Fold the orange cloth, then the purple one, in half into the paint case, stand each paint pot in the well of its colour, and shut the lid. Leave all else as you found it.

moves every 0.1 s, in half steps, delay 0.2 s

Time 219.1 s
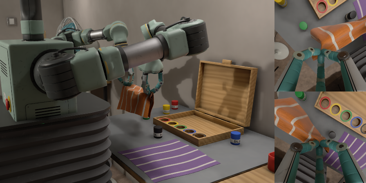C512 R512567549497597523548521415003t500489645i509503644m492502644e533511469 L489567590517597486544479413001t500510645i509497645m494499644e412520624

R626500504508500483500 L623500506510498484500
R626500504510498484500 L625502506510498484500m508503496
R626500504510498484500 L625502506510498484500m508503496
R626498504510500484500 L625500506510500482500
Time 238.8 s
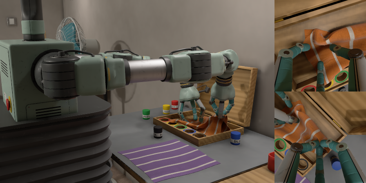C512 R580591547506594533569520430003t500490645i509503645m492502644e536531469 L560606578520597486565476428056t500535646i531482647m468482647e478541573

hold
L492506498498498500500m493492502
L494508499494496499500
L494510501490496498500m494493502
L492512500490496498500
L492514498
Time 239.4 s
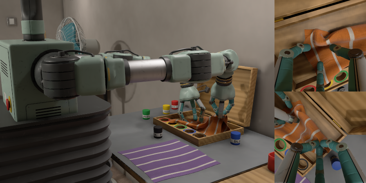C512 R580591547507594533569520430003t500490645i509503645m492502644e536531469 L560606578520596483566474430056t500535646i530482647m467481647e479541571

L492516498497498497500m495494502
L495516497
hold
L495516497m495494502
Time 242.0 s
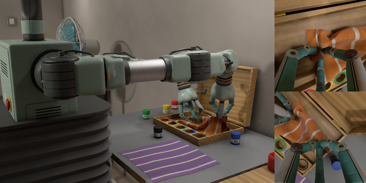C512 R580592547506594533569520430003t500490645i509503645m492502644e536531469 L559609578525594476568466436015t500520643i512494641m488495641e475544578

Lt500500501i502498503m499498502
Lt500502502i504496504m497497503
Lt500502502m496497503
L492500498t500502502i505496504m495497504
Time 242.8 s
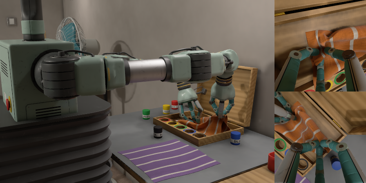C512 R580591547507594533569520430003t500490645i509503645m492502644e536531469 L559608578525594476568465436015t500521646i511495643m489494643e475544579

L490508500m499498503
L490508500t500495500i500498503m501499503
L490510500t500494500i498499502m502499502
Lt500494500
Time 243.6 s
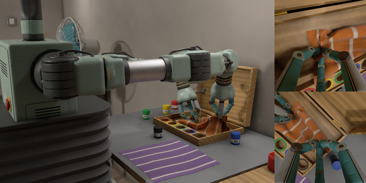C512 R580591547507594533569520430003t500490645i509503645m492502644e536531469 L558608579525594476568465436007t500514648i509497646m489497646e474544580

Li495500500
L490510500t500495498i498498500m503498500
Lt500490496i493501497m509501497
Lt500486493i488504492m514504493
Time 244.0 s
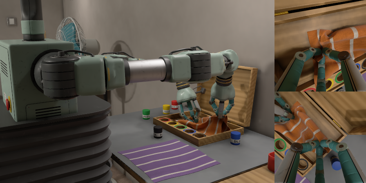C512 R580591547506594533569520430003t500490645i509503645m492502644e536531469 L558608579526594476568465436006t500515648i507499646m489498646e474544581

Lt500484492i485505491m516505491
L492502500
L490496500
L490488500
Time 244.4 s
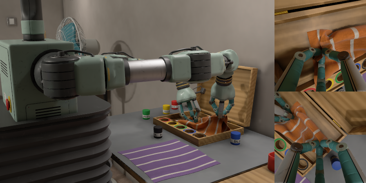C512 R580591547507594533569520430003t500490645i509503645m492502644e536531469 L558608579526594476568465436004t500513647i507498645m490498645e474544581

L492480498m515505492
L492470498
L494464499
L494458499
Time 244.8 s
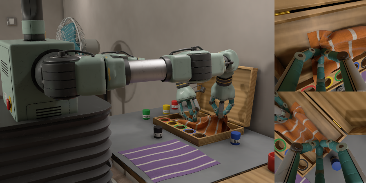C512 R580591547506594533569520430003t500490645i509503645m492502644e536531469 L558606579525594476568465436002t500511647i507497646m491497645e473542582

L495456497
L493466496
L493480496
hold
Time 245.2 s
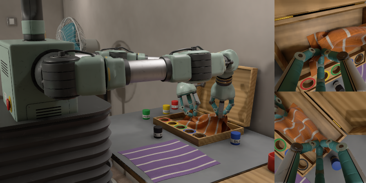C512 R580591547507594533569520430003t500490645i509503645m492502644e536531469 L558599579525594476568466436002t500511647i507497646m491497645e472538584

hold
hold
hold
hold
hold
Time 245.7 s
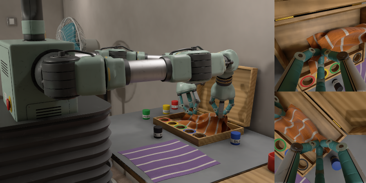C512 R580591547506594533569520430003t500490645i509503645m492502644e536531469 L558598579525594476568466436002t500511647i507497646m491497645e472538584

hold
R496490499500502500500 L494486499504504499500i486507491
R496480499500504500500 L494474501509506498500t500488494
R494464501500508498500 L494454507514510493500i487507492m513505493
R494452501502510498500i488495494m511496494 L494440511519514490500
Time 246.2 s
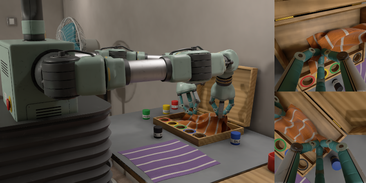C512 R580591547507594533568520430003t500490645i509503645m492502644e536530469 L558597579525594477567466434002t500511647i507497646m491497645e472537585

R494444501503512497500 L493428515521516488500
R495442503503514497500 L495426515523516489500t500489494
R497440505503514497500 L498426520523518489500
R500438508503514497500 L501424525521518488500
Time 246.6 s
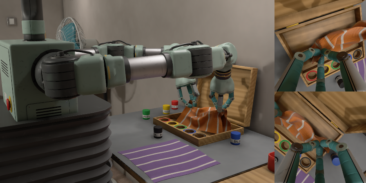C512 R580583548510594534564520426003t500490645i509503645m492502644e536525467 L557587582529595486560471425002t500510647i507497646m491497645e469529590

R504438511503514497500 L502422531521518488500
R503438513503514495500 L503424533519518488500
R503448513503510495500 L502438529515516489500
R500462508501508496500 L501456523510510492500
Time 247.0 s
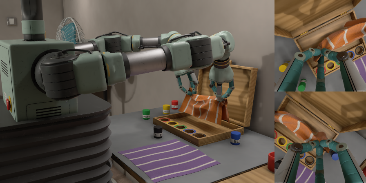C512 R581572550515593534558520421003t500490645i509503645m492502644e535518469 L558573587535594495549478416002t500511647i507497646m491497645e466520591

R499480504500504498500 L499476512505506495500
R500490500
hold
hold
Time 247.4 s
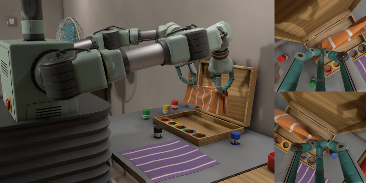C512 R581566552519592534554519418003t500489645i509503645m492502644e534516470 L559566591539592498542480411003t500511647i507497646m491497645e465518592

hold
hold
hold
hold
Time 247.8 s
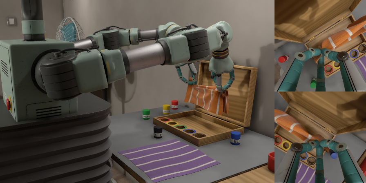C512 R582566552519592534555519418003t500489645i509503645m492502644e534516471 L559566591539592498542480411003t500511647i507497646m491497645e465518592

hold
hold
hold
hold
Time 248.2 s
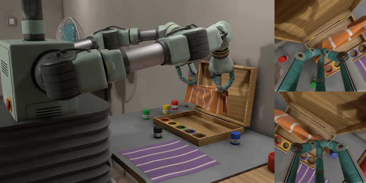C512 R582566552519592534555519419003t500489645i509503645m492502644e534516471 L559566591539592498542480411003t500511647i507497646m491497645e465518592

hold
hold
L496496499
hold
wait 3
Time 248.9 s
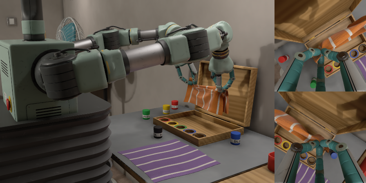C512 R582566552519592534555519418003t500489645i509503645m492502644e534516471 L559566591539592498542480411003t500511647i507497646m491497645e465518592

hold
R506500501503500495500 L505500505503500497500
R519506508506500491500 L518508512506500491500
R535528516510500484500 L534528522510498484500
R548548523510502480500 L545548530512498480500
R544570524510502480500 L541568527510498482500
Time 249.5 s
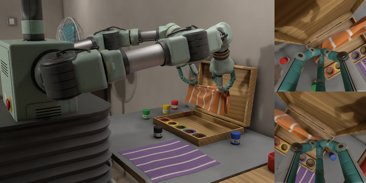C512 R584567553522591537555519419003t500489645i509503645m492502644e534516470 L562567592542591500541481411003t500511647i507497646m491497645e466518592

R529578516509500486500 L526578520507500487500
R498574498503500495500 L496574501503500495500
R470560479499500504500 L466562485500500502500
R449548469494500509500 L447548472496500509500
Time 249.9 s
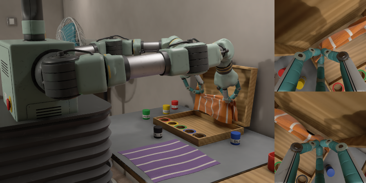C512 R591581557531586541557518420003t500489645i509503645m492502644e535528472 L569581597551586505540482410003t500511647i507497646m491497645e467529591

R440542465494500511500 L439542469493500513500
R440542465493500513500 L439542469493500513500
R444542465493500513500 L441544469493500513500
R446542468493500515500 L443542471491498512500
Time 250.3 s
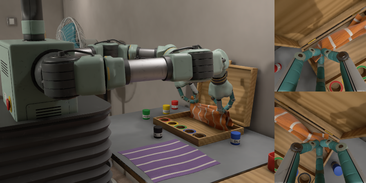C512 R582590552525589538556519419003t500489645i509503645m492502644e538530465 L559590591545589502541482410003t500511647i507497646m491497645e462532597

R447540468491500514500 L445540472491498514500
R447538468491500514500 L445538472493500515500
R451536471493500513500 L449538473493500515500
R456532474494500511500 L456532478494500511500
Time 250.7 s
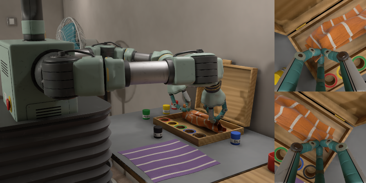C512 R572598546517592534554520418003t500489645i509503645m492502645e539532460 L550598586538592498543480412003t500511647i507497646m491497645e458535601

R468524479494502509500t500508496 L465524482494500509500m512505493
R478514487t500503498i493498496m506499497 L476512489t500494496i493503495m507502496
R487504493t500495500i503504500m497505500 L485504495t500504499i504497499m497496500
R493498494500500500500t500490501i510508501m490508502 Lt500510500i511493501m491493502
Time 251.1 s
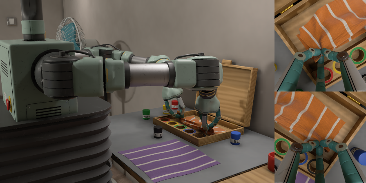C512 R566603543512594531553520417003t500489645i509503645m492502645e539534458 L544603582533594495543480412003t500511647i507497646m491497645e456537603

Rt500489502i511509502m488509503 L495496497t500511500i512492501m489492502
Ri509506502m491506502
R496496499 Lm496497500
Rt500499500m499501500 L498496500t500501500i501499500m499499500
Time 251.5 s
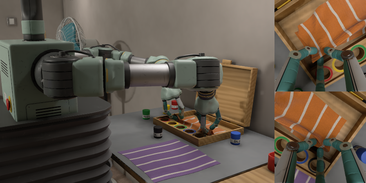C512 R566603542512594531553520417024t500479646i517510646m483509646e539534457 L543603582533594495544480412023t500520646i517491646m483491646e456537603

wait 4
L500496500
hold
hold
hold
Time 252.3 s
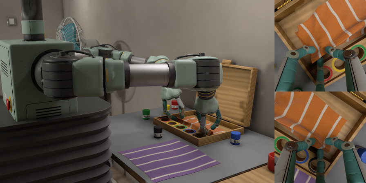C512 R565603542512594531553520417028t500478647i519511647m481511647e539534457 L543603582533594495544480412029t500523646i519489646m481489647e456537603

R491488496 L493488494
R484474490t500496500i503502500m496502500 L484474490t500505500i504498500m496498500
R471450482t500488500i511506500m489506500 L469450483t500513500i512494500m488493500
R458430475500500502500t500484500i514508500m486508500 L456430474500500502500t500516500i514492500m486492500e478466518
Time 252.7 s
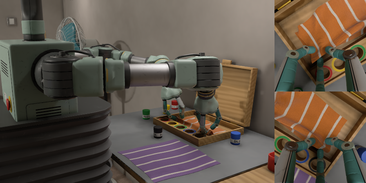C512 R564602542512594531553520417030t500477647i520511647m481511647e539533456 L542601582533594494544480412030t500523646i519489646m480489647e455536604

R444414464499500504500 L447416462499500504500
R440414448496500507500m493504500 L442414447496500507500
R443436424494500509500 L445436423496500509500
R447464405494500509500 L450464401494500509500
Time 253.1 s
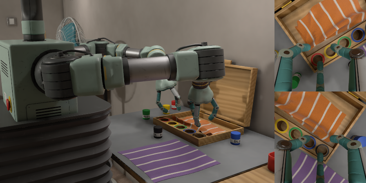C512 R556588535511595530552520417060t500462647i533519647m468519647e540524448 L534588575531595494544480412060t500539646i533481646m467481647e451528607

R452490391494500511500 L455490386494502511500
R455502386494500511500 L458502381494502511500
R457506384494502511500 L460506381494502511500
R457506384494502511500 L460508381494500511500
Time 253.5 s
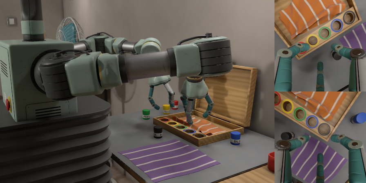C512 R547584517505596527551520416062t500461647i534519647m466519647e539520431 L525584556525596490545480413062t500539646i533481646m467481647e454524604

R455508386494500511500 L460508383494500511500
R455508386494500511500 L460508383496500511500
R455508386494500511500 L462508383494502509500
R458510389494500511500 L461510385494502509500
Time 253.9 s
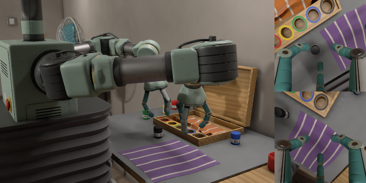C512 R540586498500597524549521416062t500461647i534519647m466519647e537521416 L519586537519597487546480414062t500539646i533481646m467481647e460525599

R461522404494500511500 L465524398494502511500
R469536424494500511500 L471538418494500511500
R479542453494500509500 L482544451
R490536479 L492536480497500505500
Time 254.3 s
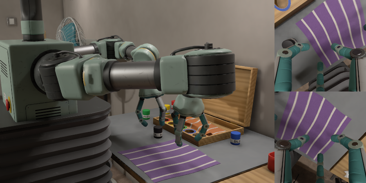C512 R532590477493598520548521415062t500461647i534519647m466520647e529525396 L512590515512598484547480414062t500539646i533481646m467481647e471529586

R495520495497500503500 L497520497
hold
hold
R498498500 L496498499
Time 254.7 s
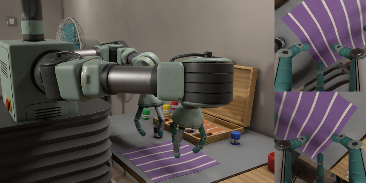C512 R531595474490598518547521414062t500461647i534519647m466520647e528527394 L511596512509598482547480414062t500539646i533481646m467481647e472533584

hold
hold
hold
R497496503 L497498503
R499496504
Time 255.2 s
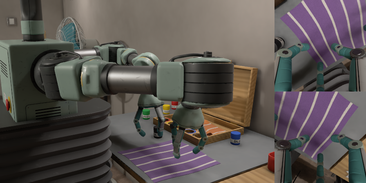C512 R531596474490598518547521414062t500461647i534519647m466520647e528527394 L511596512509598482547480414062t500539646i533481646m467481647e472533584

hold
hold
hold
R504490509500502498500t500505500i496498500m504498500
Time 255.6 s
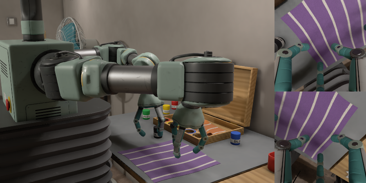C512 R531595474490598518547521414062t500461647i534519647m466520647e528527395 L511596512509598482547480414062t500539646i533481646m467481647e472533584

R516482520501502496500m504497500
R537466539503502495500t500505500i496497500m504497500
R553456556504502493500t500505500i496497500m504497500
R568454576504504491500t500505500i496497500m505498500
R572462591504504489500t500505500i495498500m505498500
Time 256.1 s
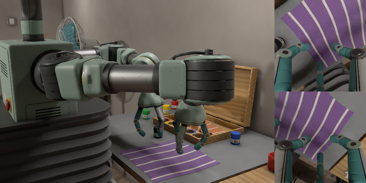C512 R534593477491598519546521414053t500466647i530518647m470517647e530526397 L511596512509598482547480414062t500539646i533481646m467481647e472533584

R572478601504506489500t500505500i495498500m505498500
R572492605507506487500t500505500i495498500m504497500e532494601
R569502607507506487500t500505500i496497500m504497500
R569506609507506487500t500505500i496497500m504497500
